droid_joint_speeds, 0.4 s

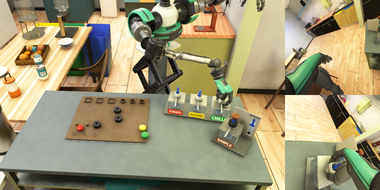R joints 94 28 -106 83 56 -60 67, 603 -98 115, -2 -9 -100, 100 0 -2, 37, tips 14 20 124, 23 72 125, 5 73 125, -10 42 56, -22 42 51. L joints 110 86 -61 109 92 -99 23, 382 399 464, 0 0 -100, -100 0 0, 96, tips 15 12 123, 21 -106 124, 4 -106 125, -13 -107 122, -28 -104 102. Torso joints 340. Base. Camera 1084 -1080 985, -59 49 -64, 65 76 -1

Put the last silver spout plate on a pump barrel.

[-0.04, 0.06, 0.02, 0.02, -0.02, 0.09, 0.02, 0.76, 0.000, 0.000, 0.000, 0.000, 0.000, 0.000, 0.000, 0.000, 0.000, 0.000, 0.000, 0.000, 0.000, 0.000, 0.000, 0.00, -0.01, 0.00, -0.01, -0.01, 0.00, 0.00, 0.00, 0.000, 0.000, 0.000, 0.000, 0.000, 0.000, 0.000, 0.000, 0.000, 0.000, 0.000, 0.000, 0.000, 0.000, 0.000, 0.000, 0.000, 0.000, 0.000]
